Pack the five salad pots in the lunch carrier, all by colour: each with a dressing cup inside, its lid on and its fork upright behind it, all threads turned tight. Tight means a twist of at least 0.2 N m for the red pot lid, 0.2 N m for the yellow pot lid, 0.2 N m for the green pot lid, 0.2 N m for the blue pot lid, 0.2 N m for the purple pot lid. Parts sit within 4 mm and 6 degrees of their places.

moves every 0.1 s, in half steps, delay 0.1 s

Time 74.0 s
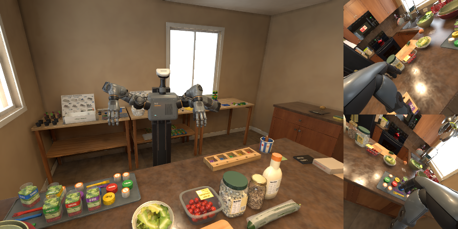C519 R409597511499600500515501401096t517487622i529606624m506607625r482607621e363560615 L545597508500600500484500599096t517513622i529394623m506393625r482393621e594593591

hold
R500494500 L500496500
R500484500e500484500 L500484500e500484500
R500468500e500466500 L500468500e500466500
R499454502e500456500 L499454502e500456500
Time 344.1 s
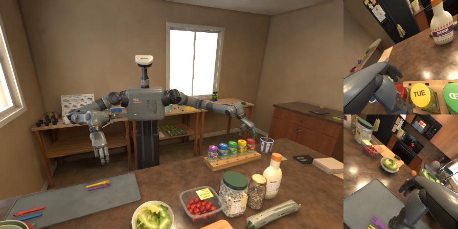C519 R412623442500600500547500411070t517503624i527590625m506590625r487540567e335595523 L639630526500600500410500543072t517498624i528409625m506409625r487460566e563594609

L469510485502394501500
L473516487503404499500
L480524490502424501500
L489534495502452501500e513510462
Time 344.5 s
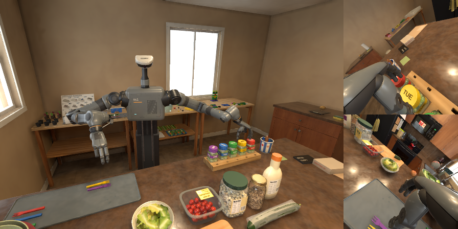C519 R412623442500600500546500411070t517503624i527590625m506590625r487540567e335595523 L634632523500600499402500482072t517498624i528409625m506409625r487460566e566598601

L496546498502478501500e503508482
L497542501e498508495
hold
L499506502
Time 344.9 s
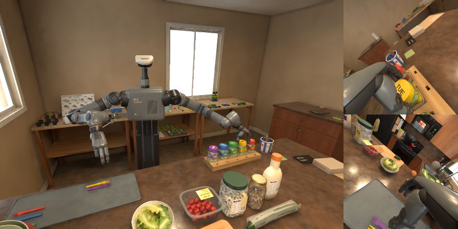C519 R412623442500600500546500411070t517503624i527590625m506590625r487540567e335595523 L633640523500600500406500467072t517498624i528409625m506410625r487460566e567600596

hold
Lm500499499
Lt500496500i499506500m500505500
Lm500505500
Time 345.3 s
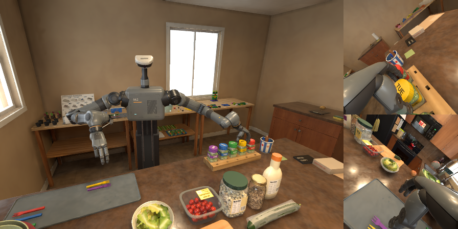C519 R412623442500600500546500411070t517503624i527590625m506590625r487540567e335595523 L633640523501600500406501467071t517497624i528409625m506410624r487460566e567600596

L500502500t500496500m500505500
Lt500496500i499505500m500505500
Lt500496500i499505500m500505500
Lt500496500i500505500m500505500
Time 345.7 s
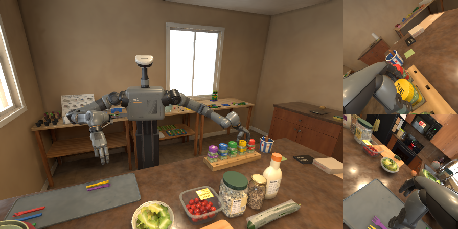C519 R412623442500600500547500411070t517503624i527590625m506590625r487540567e335595523 L633641523500600500406500467058t517492624i527418625m506417625r487460566e567600596

Lt500496500i500505500m500505500
Lt499496500i500505500m500500499
Lt499501500i500505500m500499500
L500500500t500493500i500502500m500504500
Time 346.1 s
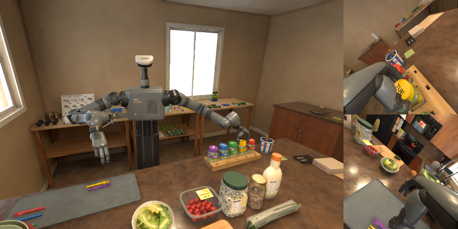C519 R412623442500600500547500411070t517503624i527590625m506590625r487540567e335595523 L633641523500600500406500467053t517490624i526421625m506419624r487460566e567600596

Lt501485498i500506499m500508499r500500497
Lt502477497i499509499m500511498
L500500500500514500500t502479497i499510499r500500497
L500498500500540500500t501478496i499512498m500513497r500500497
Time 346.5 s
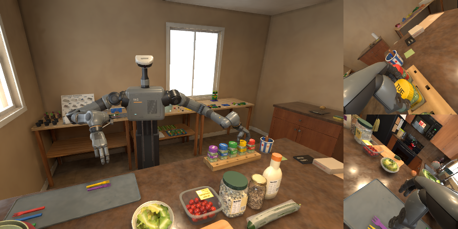C519 R412623442500600500547500411070t517503624i527590625m506590625r487540567e335595523 L633641523500600500405500468049t517487624i526422625m506420625r487460564e567600596

L499500502500568500500t501479497r500500497
L499500502498592499500e475474567
L499500502497606501500r500500497
L499500502498610499500
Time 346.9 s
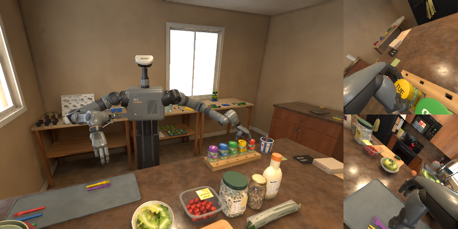C519 R412623442500600500547500411070t517503624i527590625m506590625r487540567e335595523 L633641523499600501403499522049t517487624i526422624m506421625r487460561e563597606

L502500501496606498500
L502500501497600501500r500499498
L502500501497594501500
L502500501498592499500
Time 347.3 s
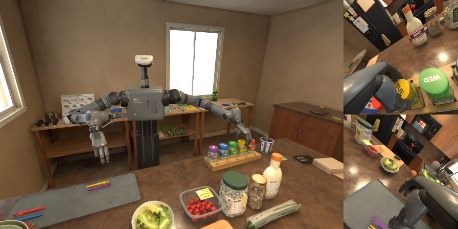C519 R412623442500600500546500411070t517503624i527590625m506590625r487540567e335595523 L633641523499600501445499583049t517487624i526423624m506421625r487459558e562588612

L501500498497594501500r500499499
L499500497497600501500
L499502497497606501500
L500504496497610501500
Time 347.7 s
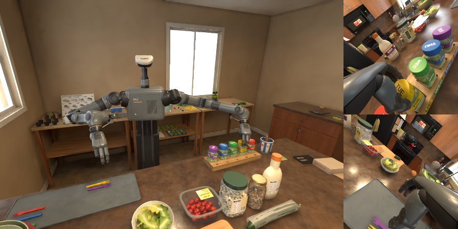C519 R412623442500600500547500411070t517503624i527590625m506590625r487540567e335595523 L633641524500600501512500599049t517487624i526423624m506421625r487458557e568588603

L498504495497614501500
L498504495499608502500
R501502498 L499504493499600502500
L499504493499588502500
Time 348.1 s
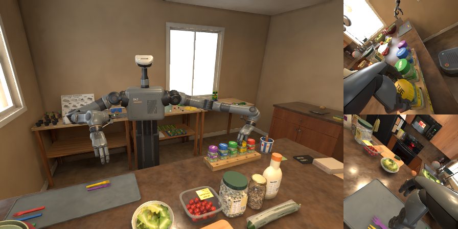C519 R412623442500600500547499412070t517503624i527590625m506590625r487540567e335595523 L633641524500600500579500561049t518488624i526423624m506422625r487458557e577586579

L499502493499570502500
L497504492500554504500e496480414
R501500498 L498504495501538503500
L497502497501518503500e497488471
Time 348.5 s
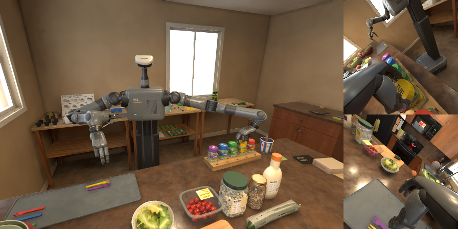C519 R412623442500600500547500411070t517503624i527590625m506590625r487540567e335595523 L633641524500600500598500518049t518488624i526423624m506422625r487458557e578583557

hold
R503500499 L496504498
hold
L496504498t499488499i500505500m500505499
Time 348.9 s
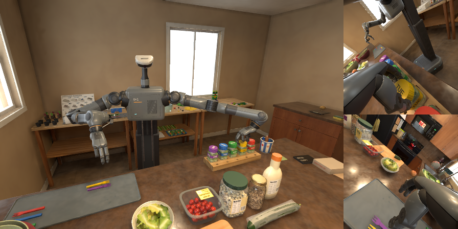C519 R412623442500600500546500411070t517503624i527590625m506590625r487540567e335595523 L633641524500600501599500514049t518488624i526423624m506422625r487458557e578581554

L496502498t501500500i500500501m500501500
L496498498t500501500i500499500m500499500
L498490499t500501500i500498500m500498500
L500482500500486500500t499501500i500498499m500497500
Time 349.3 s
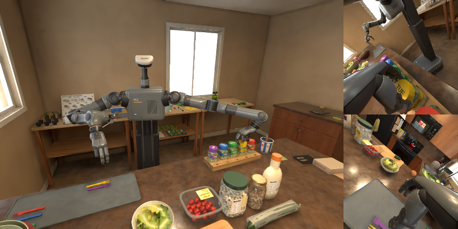C519 R412623442500600500546500411070t517503624i527590625m506590625r487540567e335595523 L633641523499600501599501513053t519491624i526422625m506422625r487458557e578581554

L499480502500462500500t500502500i500497500m500497500
L498484504500442500500t499507500i501490500m500489500r500501504e510472582
L500490504500432500500t499508500i501488500r500501505e504462590
L499494502500428500500t499504500i501492500r500501505
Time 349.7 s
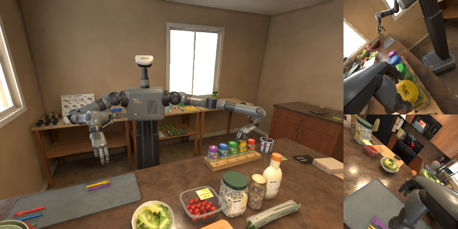C519 R412623442500600500546500411070t517503624i527590625m506590625r487540567e335595523 L633638523500600501588500548068t518497624i527412625m506412625r487459560e580576570

L500498500501424503500t499500500i500498500r500501506e493474590
R501502498 L500500500501424503500r500501505e486498593
L502498501500422500500e476516600
L503494503501412498500r500500502
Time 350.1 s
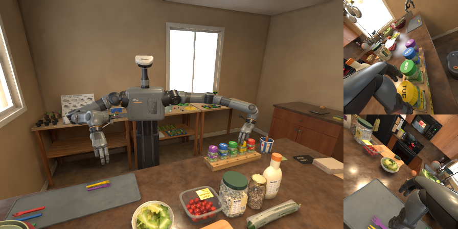C519 R412623441500600500546500411070t517503624i527590625m506590625r487540567e335595522 L633638523499600501549499587071t517497624i528410625m506410625r487460566e576574590

L502496505500402500500e460508604
L502498505500402500500e456520592
L504498502501406498500e462510571
L501500498501410498500e468514552
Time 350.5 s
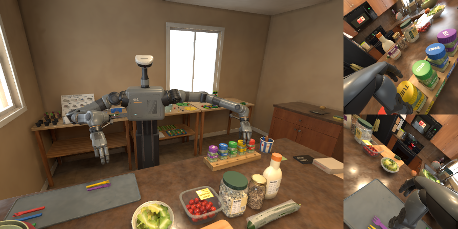C519 R412623442500600500547500411070t517503624i527590625m506590625r487540567e335595523 L633637524499600501489499599070t517497624i527410625m506410625r487460567e570576605

L499502497500412500500e470538537
L501502498500410500500
L501502498501406498500
L501502498501406498500
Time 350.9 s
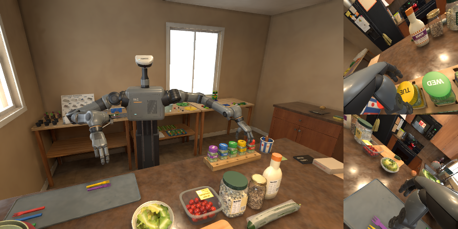C519 R412623442500600500547500411070t517503624i527590625m506590625r487540567e335595523 L633637523498600501430498572070t517497624i527410625m506410625r487460567e564580613

L501502498500400500500
L501502498502396501500
L501502498503394499500
L501502498504394500500e539510421
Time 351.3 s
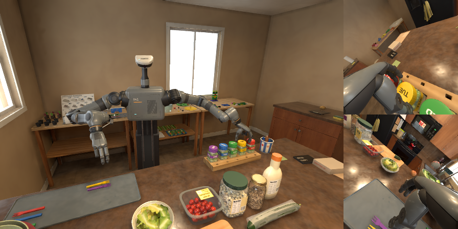C519 R412623442500600500546500411070t517503624i527590625m506590625r487540567e335595523 L633637523499600499400499496070t517497624i527410625m506410625r487460567e568587605

L500502500504392502500
L498500499504394502500
L499504497504408502500e524506415
L499510497504428502500e524478432
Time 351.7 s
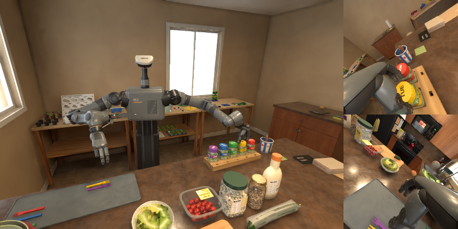C519 R412623442500600500546500411070t517503624i527590625m506590625r487540567e335595523 L633637523499600499424499435070t517497624i527410625m506410625r487460567e573589591

L500514500504456502500e517470459
L499518502e509478482
L499514502
hold
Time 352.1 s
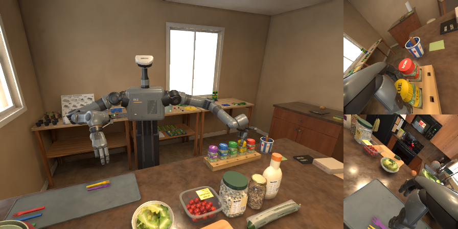C519 R412623442500600500546500411070t517503624i527590625m506590625r487540567e335595523 L633641523499600500444500417070t517497624i527410625m506410625r487460567e577585582

hold
L500500500500500500500
Lt500499500i500502500m500502500
L498500504t500496500i500505500m500505500
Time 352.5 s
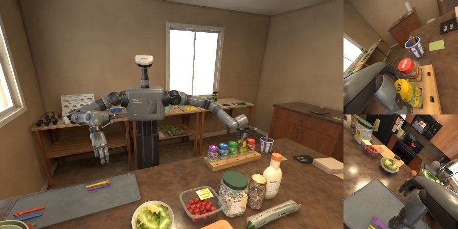C519 R412623442500600500547500411070t517503624i527590625m506590625r487540567e335595523 L633641523499600500444500417070t517497624i527410625m506410625r487460567e577585582

L500498506499500497500e501488507
Lt500496500i500505500m500505500e502484505
Lt500496500i500505500m500505500
Lt500496500i500505500m500505500
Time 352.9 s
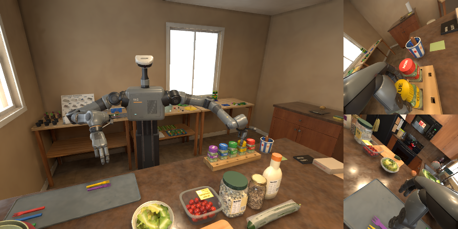C519 R412623442500600500547500411070t517503624i527590625m506590625r487540567e335595523 L633641524500600500444500417061t517493624i527416625m506415625r487460567e577583583

L500500500t500496500i500505500m500505500
Lt500496500i500505500m500505500
Lt500496500i500505500m500500499
Lt500499500i500501500m500501500
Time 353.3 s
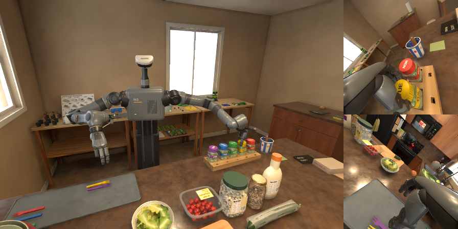C519 R412623442500600500547500411070t517503624i527590625m506590625r487540567e335595523 L633641524500600500444500417052t517489624i526422625m506420625r487460567e577583583

Lt500490500i500504500m500505499r500500498
Lt501483498i499508499m500510498r500500497
Lt501479497i499510499m500511498
Lr500500497
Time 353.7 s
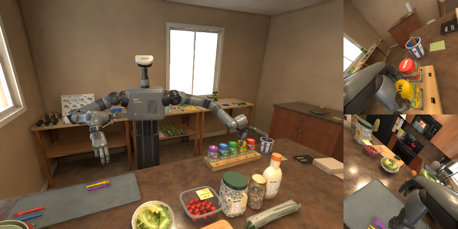C519 R412623442500600500547500411070t517503624i527590625m506590625r487540567e335595523 L633641524500600500444500417049t517487624i526422625m506420625r487460564e577583583

L500498500500502500500t501479496i499512498m500513497r500500497
L500498500500522500500e499482519
L500498500500548500500r500500497
L497500501500576500500
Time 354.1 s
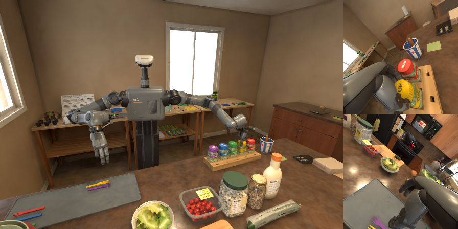C519 R412623441500600500546500411070t517503624i527590625m506590625r487540567e335595523 L634641523500600500435500424048t517487624i526422625m506421625r487460561e577581584

L497500501498598499500
L499498502498608499500r500499498
L498498504498612499500e455522590
L498500504498612499500e450536579
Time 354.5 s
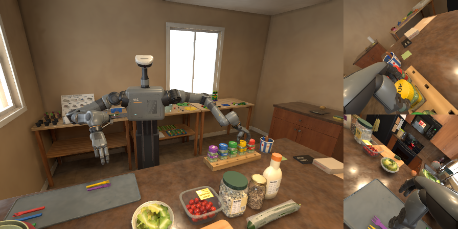C519 R412623442500600500546500411070t517503624i527590625m506590625r487540567e335595523 L633641523499600501401500485048t517487623i526423625m506421625r487459559e572579600

L499500502498612499500r500499498
L499498502499602497500
L500500504498592499500
L501500503499586502500
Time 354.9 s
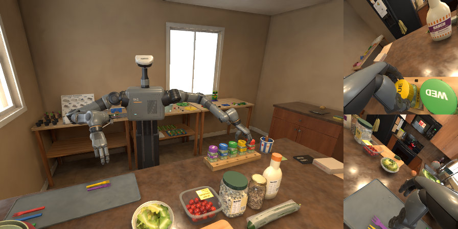C519 R412623442500600500546500411070t517503624i527590625m506590625r487540567e335595523 L632641523500600501419500559048t517487623i526423625m506421625r487458557e564581613

L501500503500580500500
L501500503498576499500e506524485
L499500502499578502500e504578469
L497502501498588504500e514584445
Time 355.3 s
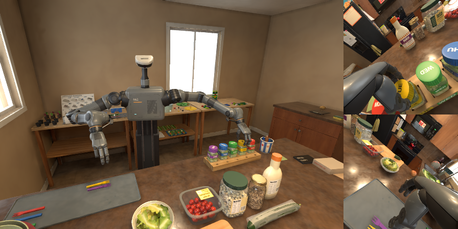C519 R412623441500600500546500411070t517503624i527590625m506590625r487540567e335595523 L633641524501600501473500596048t517487623i526423625m506421625r487458556e565583610

L496504498498600504500
L496504498499608502500
L496504498502608501500
L498502499502594501500t496478496r500499500
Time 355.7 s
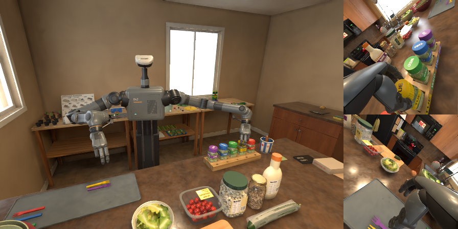C519 R412623442500600500547500411070t517503624i527590625m506590625r487540567e335595523 L633641524501600500545500589048t523487624i526422625m506422624r487458556e573588592

L498502499499574502500t492478496e529478413
L503500499499544502500t489480497
hold
L505502493t488482497i500508499m500513497
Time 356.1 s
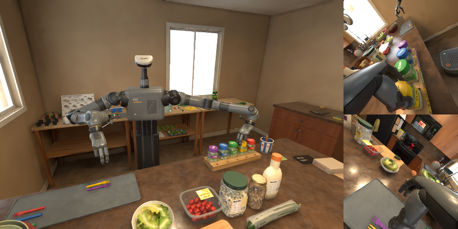C519 R412623442501600500547499412070t517503624i527590625m506590625r487540567e335595523 L632641525500600500572500570044t525484623i526425624m506421625r486457556e577585582

R503500499 L503502493500504500500t487482496i500508499
hold
Lt485481496i500508499
Lt493487498i500505499m500510498
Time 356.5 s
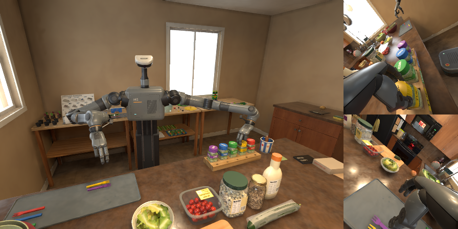C519 R412623442500600500547499412070t517503624i527590625m506590625r487540567e335595523 L632641525501600500572499569044t524484624i526426624m506421625r486457556e577585582

Lt496495500i500502500m500504500
Lt502500500i500499500m500499500
L502496494t502500500i500499500
L502488496t501501500i500498500m500498500
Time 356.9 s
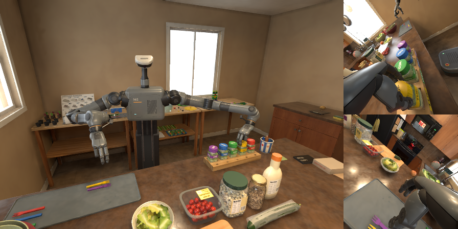C519 R412623442500600500546500411070t517503624i527590625m506590625r487540567e335595523 L632641525501600500573499569048t524486624i526424625m506420625r486457556e577585581

R503500499 L501466498t500502500i500498500m500498500
L496446500500494500500t498505500i501493500m500495500r500501502
L486450498500470500500t495511500i501487500m500490500r500501505
L478466495502442501500t494509500i501488500r500503507
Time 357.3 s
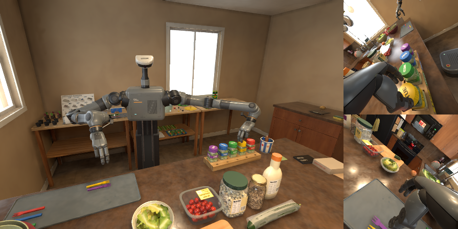C519 R412623442500600500546500411070t517503624i527590625m506590625r487540567e335595523 L632633523501600500570499571056t524490624i527419625m506416625r487458557e577582583

L467480491501418503500t495506500m500495500r500502507
L460488486500404500500t497502500r500501505e452504612
L457494484500402500500t498501500r500500503e450492603
L455498484500406500500e451510577
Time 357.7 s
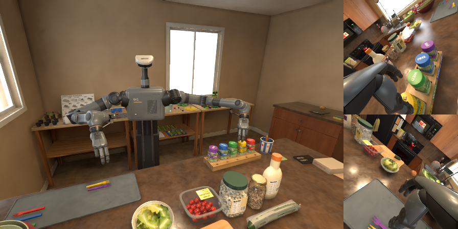C519 R412623442500600500547500411070t517503624i527590625m506590625r487540567e335595523 L625630521501600501516498599072t518498624i528410625m506409625r487460565e570583603

L453506483497406501500r500500501e447560552
L454510479497404501500e450584527
L464518481497418501500e466564510
L477526486498440499500e480538501
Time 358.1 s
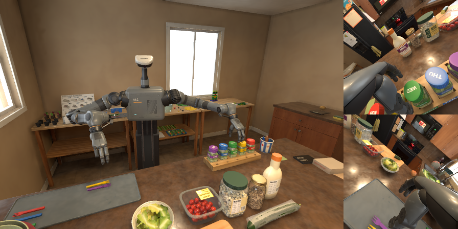C519 R412623442500600500546500411070t517503624i527590625m506590625r487540567e335595523 L615631517500600500445500583072t517498624i528409625m506409625r487460566e557595615

L487540495500466500500
L494546498500486500500
L500536500
hold
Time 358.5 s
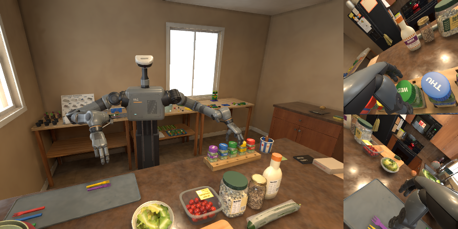C519 R412623442500600500546500411070t517503624i527590625m506590625r487540567e335595523 L613639516500600500432500574072t517498624i528409625m506409625r487460567e556598615

L500502500
hold
Li500502500m500501500
L500502500t500496500i499505500m500505500
L499506497502500501500
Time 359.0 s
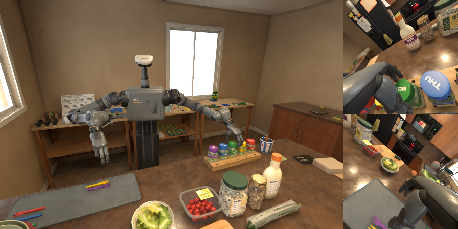C519 R412623442500600500546500411070t517503624i527590625m506590625r487540567e335595523 L613640516500600500432500574072t517498624i528410625m506409625r487460567e555599615

Li499505500m500505500
Lt500497500i500505500m500505500
Lt500497500i500505500m500505500
Lt499497500i500505500m500505500
